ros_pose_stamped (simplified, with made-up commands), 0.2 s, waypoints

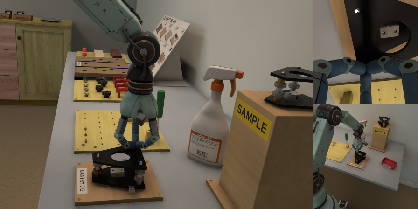R 468 -165 69, 0 0 -100, -67 75 0, 2, tips 0 -8 132, 8 5 133, -8 4 133. Base. Camera 204 -803 440, 41 84 -34, 91 -40 10
pose: {position: {x: 0.4684, y: -0.1651, z: 0.0686}, orientation: {x: -0.356, y: 0.934, z: 0.001, w: 0.000}}
gripper: {position: 0.0018}
thumb: {thumb_x: 0.0000, thumb_y: -0.0083, thumb_z: 0.1324}
index: {index_x: 0.0080, index_y: 0.0045, index_z: 0.1327}
middle: {middle_x: -0.0081, middle_y: 0.0045, middle_z: 0.1326}
base: {forward: 0.0000, left: 0.0000, turn_left: 0.000}

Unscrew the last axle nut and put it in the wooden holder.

pose: {position: {x: 0.4683, y: -0.1651, z: 0.0676}, orientation: {x: -0.467, y: 0.884, z: 0.001, w: 0.000}}
gripper: {position: 0.0164}
thumb: {thumb_x: 0.0000, thumb_y: 0.0087, thumb_z: 0.1168}
index: {index_x: -0.0155, index_y: -0.0079, index_z: 0.1077}
middle: {middle_x: 0.0144, middle_y: -0.0089, middle_z: 0.1105}
base: {forward: 0.0000, left: 0.0002, turn_left: 0.000}
